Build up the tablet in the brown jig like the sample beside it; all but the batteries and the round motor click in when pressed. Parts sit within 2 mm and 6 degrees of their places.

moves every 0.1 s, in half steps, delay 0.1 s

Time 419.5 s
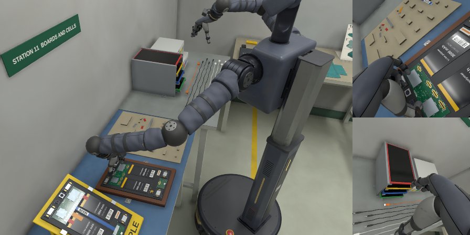C537 R535629603500600500432500573096t515488623i521606624m504606625r487607622l472604602e618592630 L442725452500599488469488406042t515492619i515413620m506456574r490460566l478461559e503650429

L499506488497502507500
L499514496
L500526500
L500530500
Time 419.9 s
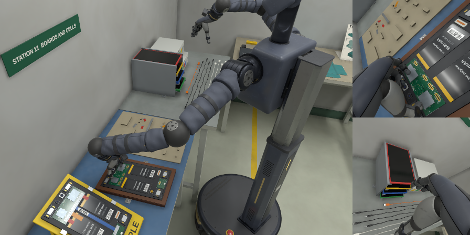C537 R535629603500600500432500574096t515488623i521606624m504606625r487607622l472604602e618592630 L441727449496599486469486406043t515493619i515414619m506456574r490460566l478461559e504648426

L502536498i499499501
L501540496i499498502
Li499496503
Li499494504
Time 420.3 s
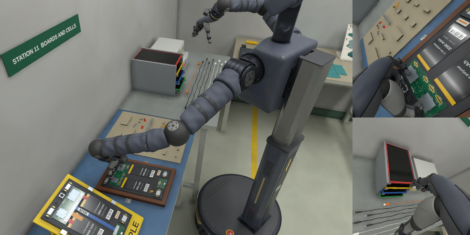C537 R536629603499600500432500574096t515488623i521606624m504606625r487607622l472604602e618592630 L441727451495599489468488406041t515493619i516417617m506456574r490460566l478461559e503650429

Li499493504
Li498492504
Li498491504
L498524492
